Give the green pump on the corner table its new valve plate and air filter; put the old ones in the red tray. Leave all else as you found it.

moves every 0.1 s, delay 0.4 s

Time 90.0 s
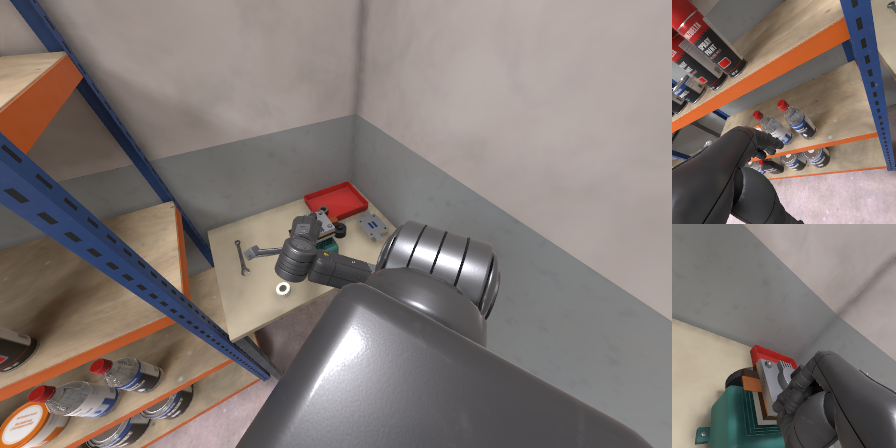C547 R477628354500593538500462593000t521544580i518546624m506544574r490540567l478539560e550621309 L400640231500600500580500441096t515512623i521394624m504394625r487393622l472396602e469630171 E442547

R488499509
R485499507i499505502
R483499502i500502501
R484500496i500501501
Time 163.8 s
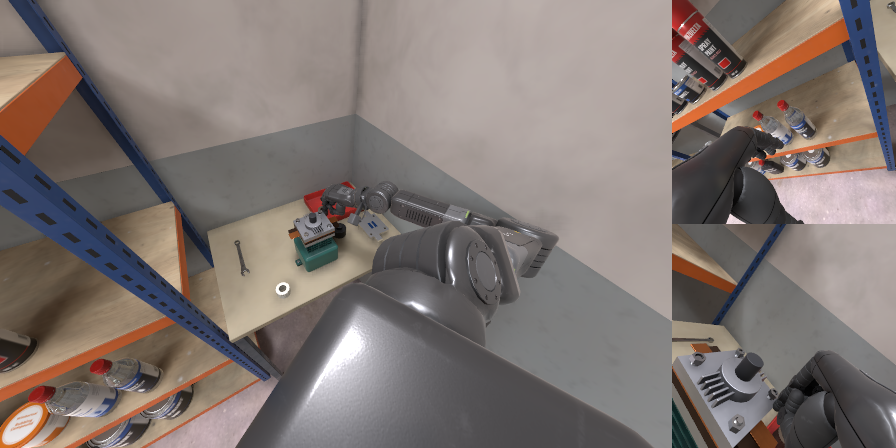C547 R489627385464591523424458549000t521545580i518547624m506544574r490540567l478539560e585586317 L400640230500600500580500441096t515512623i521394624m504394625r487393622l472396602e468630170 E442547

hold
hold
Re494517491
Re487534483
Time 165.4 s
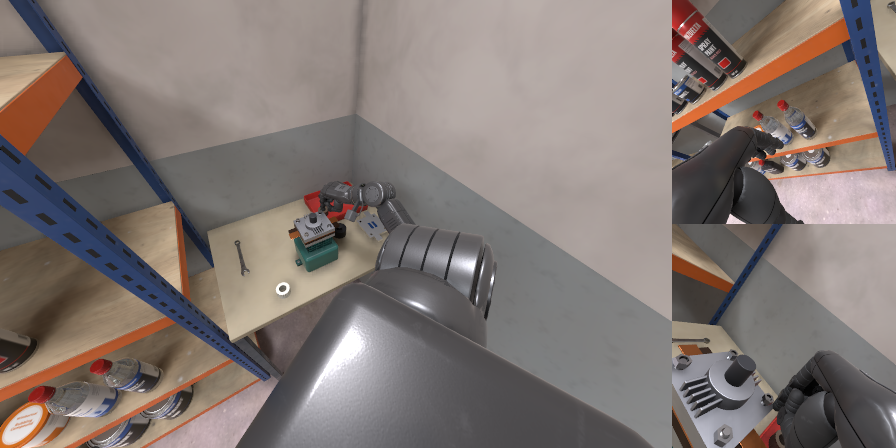C547 R488627387464590523424457549000t521545580i518548624m506544574r490540567l478539560e554622301 L400640230500600500580500441096t515512623i521394624m504394625r487393622l472396602e469630170 E442547

R502488494
R508488483499500499500e507500490
R514494473499499498500
R517499467498499498500
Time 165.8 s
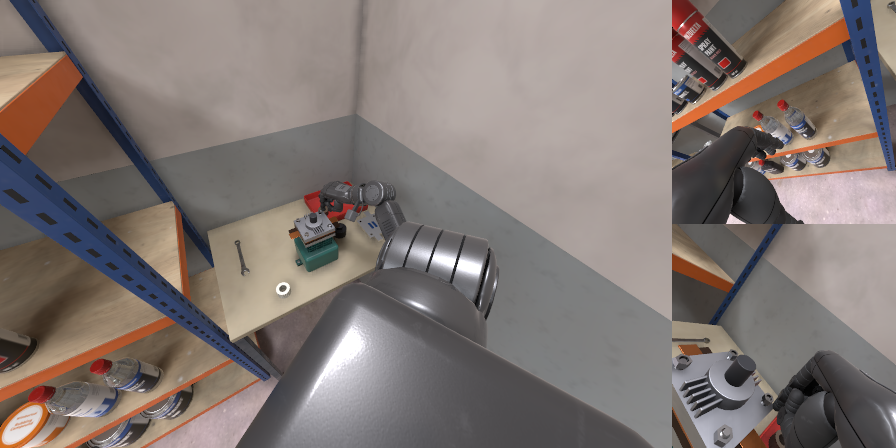C547 R488627387464591523424458549000t521545580i518548624m506544574r490540567l478539560e552623300 L400640230500600500580500441096t515512623i521394624m504394625r487393622l472396602e469630170 E442547

R516501469498499498500
R510505479
R504508490
R500507497
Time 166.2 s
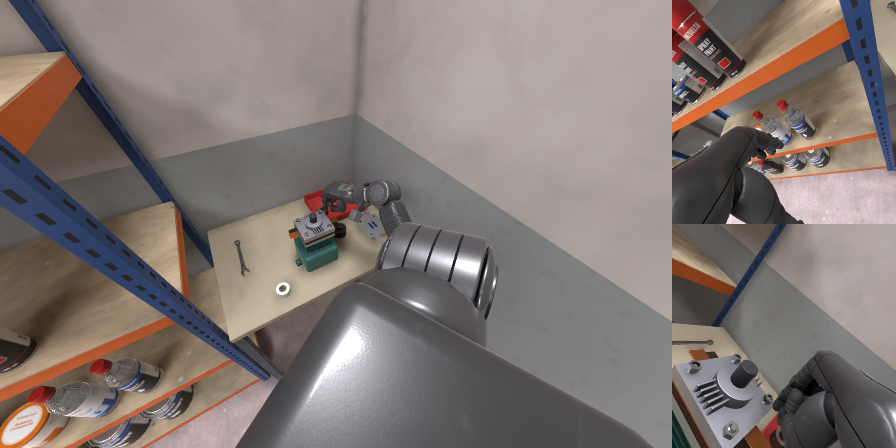C547 R492624379466591522423459549000t521545580i518548624m506544574r490540567l478539560e557623294 L400640230500600500580500441096t515512623i521394624m504394625r487393622l472396602e469630170 E442547

hold
hold
hold
hold
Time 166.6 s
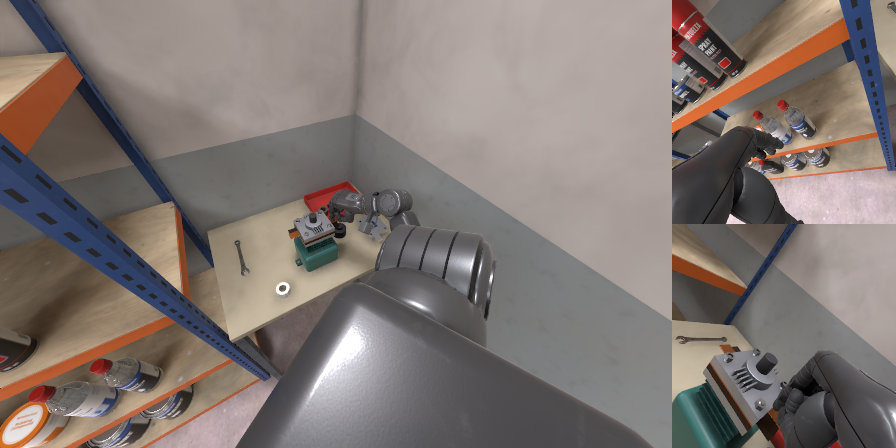C547 R496626372467592521422461549000t521545580i518548624m506544574r490540567l478539560e558623288 L400640231500600500580500441096t515512623i521394624m504394625r487393622l472396602e468630171 E442547

hold
hold
hold
hold
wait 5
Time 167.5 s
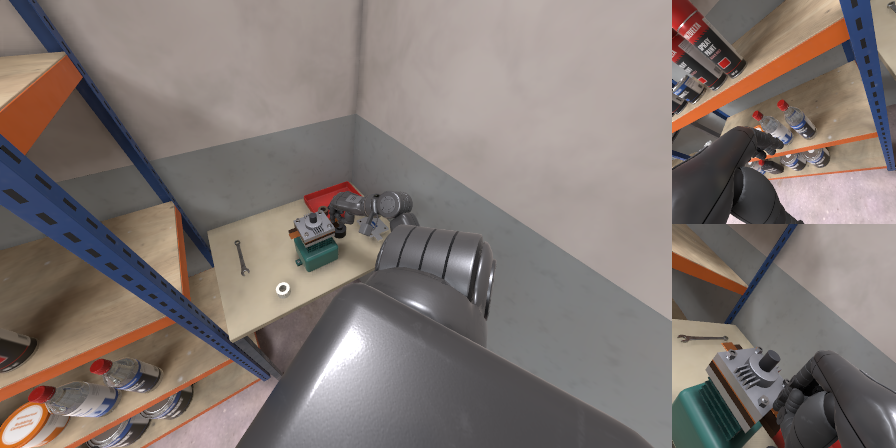C547 R497627372467592520422461549000t521545580i518548624m506544574r490540567l478539560e559623288 L400640231500600500580500441096t515512623i521394624m504394625r487393622l472396602e469630171 E442547

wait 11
R498502500501500499500
R496504500
R492503498
R489501497
R487499495
R486499493i499501500
R490499490i499500500
R495500487i500497499
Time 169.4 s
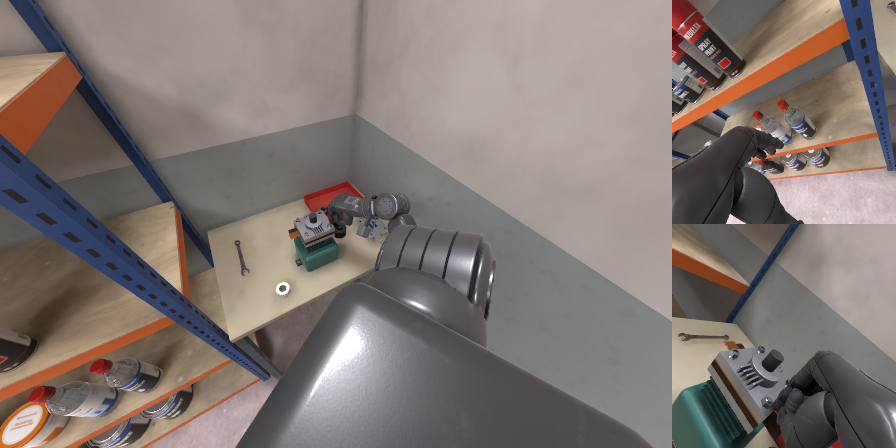C547 R495628372467592521422461549000t521545580i518548624m506544574r490540567l478539560e558623287 L400640231500600500580500441096t515512623i521394624m504394625r487393622l472396602e468630171 E442547

R502500487
R506500489i500497499
R511499492i500497499
R514500494i500497499e515493492
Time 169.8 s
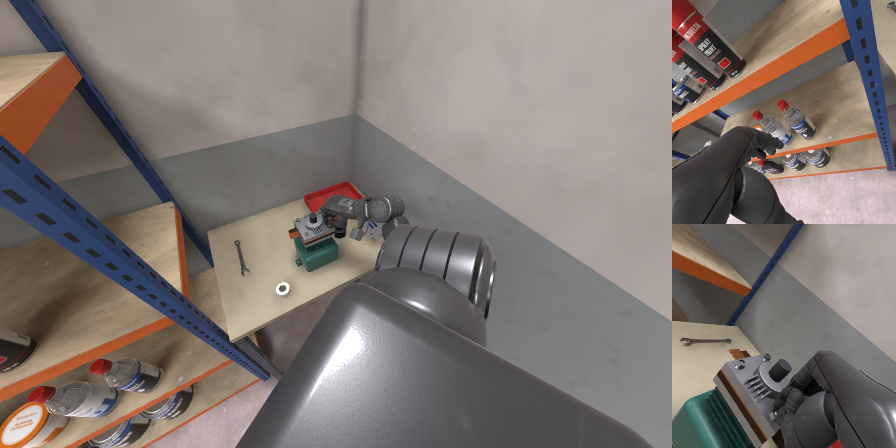C547 R491628369467592521422461549000t521545580i517551625m506544574r490540567l478539560e557624285 L400640230500600500580500441096t515512623i521394624m504394625r487393622l472396602e469630170 E442547

R514499505i500498499e521489503
R511499516i500501500e518489514
R502499521e506494520
R493500518i500500501e497500519
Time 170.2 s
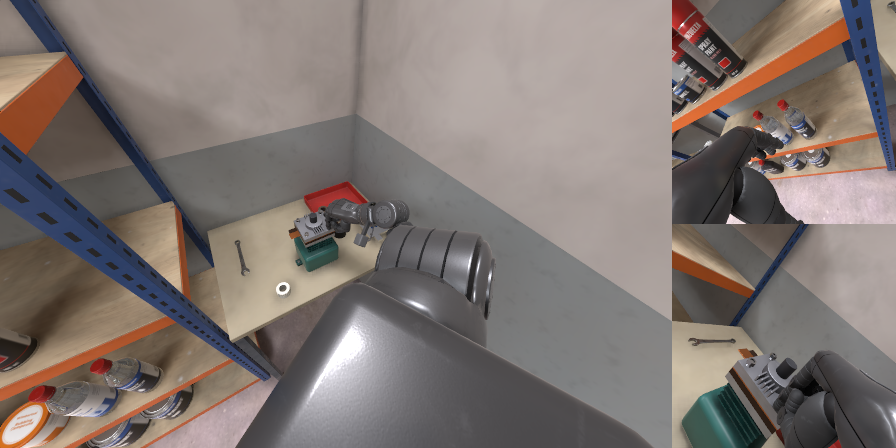C547 R496628365467592521422461549000t521545580i517547624m506544574r490540567l478539560e560623281 L400640231500600500580500441096t515512623i521394624m504394625r487393622l472396602e469630171 E442547

R486500509i500498500e493503512
R485499501i500499500e493503506
R486498495i500501500e494503500
R487499492e495503497
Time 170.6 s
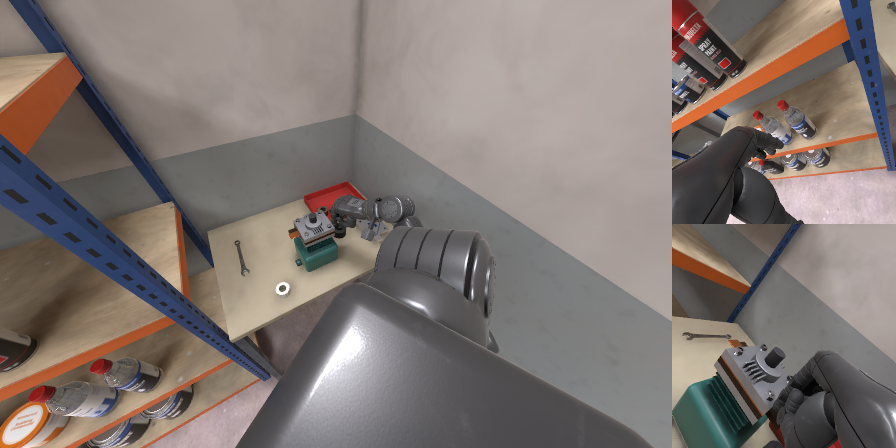C547 R497628371467592521422461549000t521545580i517548624m506544574r490540567l478539560e563620287 L400640231500600500580500441096t515512623i521394624m504394625r487393622l472396602e468630171 E442547

R491500489e497502493
R495501487e499501490
R502501487e503499488
R507501489e505498487
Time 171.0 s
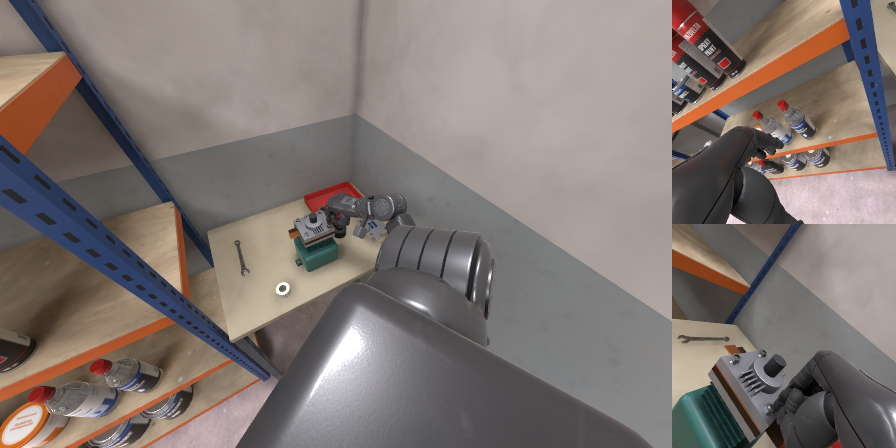C547 R492627371467592522422461549000t521545580i517548625m506544574r490540567l478539560e561622288 L400640230500600500580500441096t515512623i521394624m504394625r487393622l472396602e468630170 E442547

R512499491e508496487
R514499494e508496490
R513500505i500501500e508496500
R510499516e505496512
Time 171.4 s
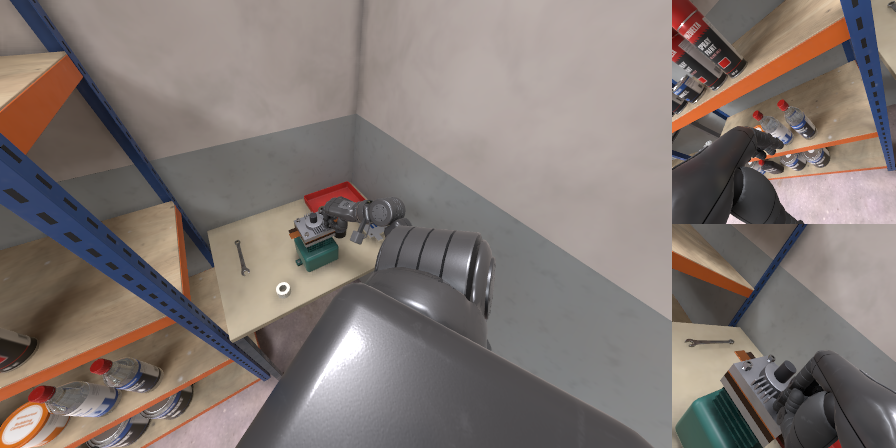C547 R493628366467592521422461549000t521544580i518546624m506544574r490540567l478539560e562622284 L400640231500600500580500441096t515512623i521394624m504394625r487393622l472396602e469630171 E442547

R502499521i500501500e500498519
R493499517i500501500
R487500508
R485499501i500501500
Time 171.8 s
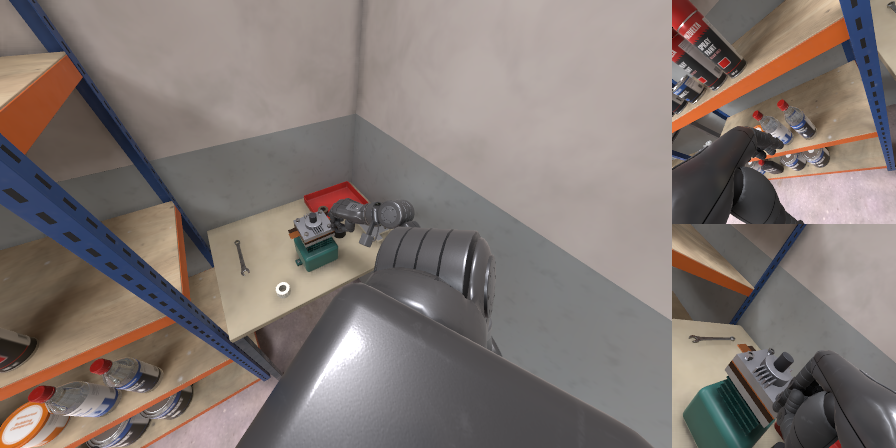C547 R498628369467592521422461549000t521544580i518546624m506544574r490540567l478539560e564620283 L400640231500600500580500441096t515512623i521394624m504394625r487393622l472396602e468630171 E442547

R486499495
R486498493i500501500
R488499488i499502501
R493501485i499503501
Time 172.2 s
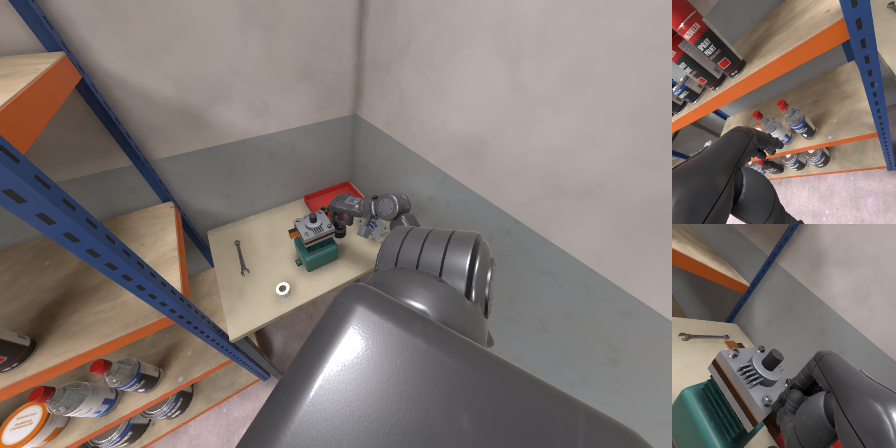C547 R494628372468592521422461549000t521544580i518544623m506544574r490540567l478539560e562621288 L400640230500600500580500441096t515512623i521394624m504394625r487393622l472396602e468630170 E442547

R501502486
R507502489
R512500491
R514500494
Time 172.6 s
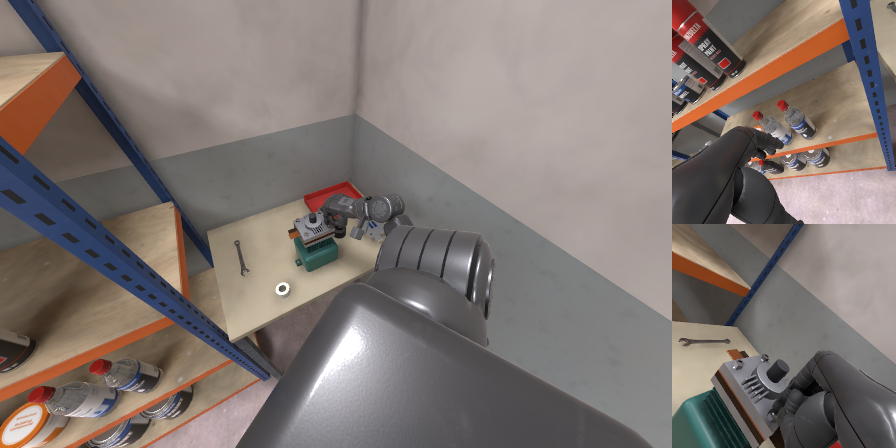C547 R491627368467592521422461549000t521544580i517548625m506544574r490540567l478539560e561622287 L400640230500600500580500441096t515512623i521394624m504394625r487393622l472396602e469630171 E442547

R514499505
R511499515i500501500
R502499521i499500500
R492500518i500501500
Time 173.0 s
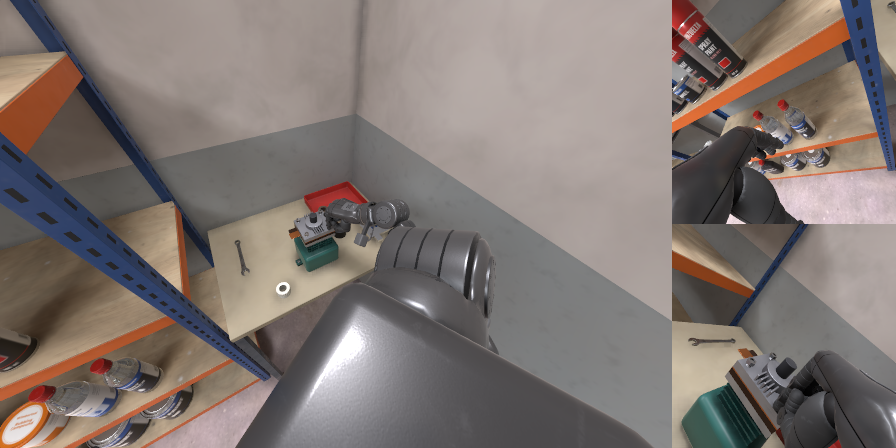C547 R496628365467592521422461549000t521544580i517548625m506544574r490540567l478539560e564621282 L400640231500600500580500441096t515512623i521394624m504394625r487393622l472396602e468630171 E442547

R486499509
R485499500i500501500
R486498495
R487499492e492504497
